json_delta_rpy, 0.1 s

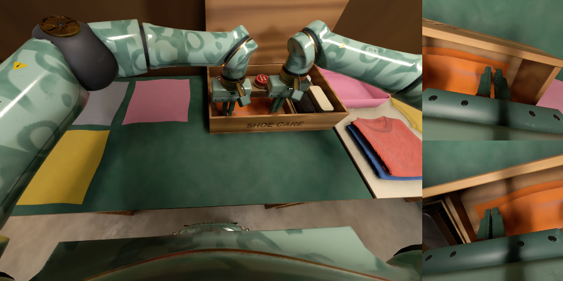R 550 -248 811, -2 -1 -100, 0 100 -1, 3. L 541 -77 810, -1 0 -100, 0 100 0, 8. Base. Head -3 60. Camera 207 -3 1195, 50 -2 -87, -5 -100 0

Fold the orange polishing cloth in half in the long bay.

{"right": {"grip": 0.39}, "left": {"position": {"x": -0.5, "y": 0.8, "z": -0.7}, "grip": 0.44}}
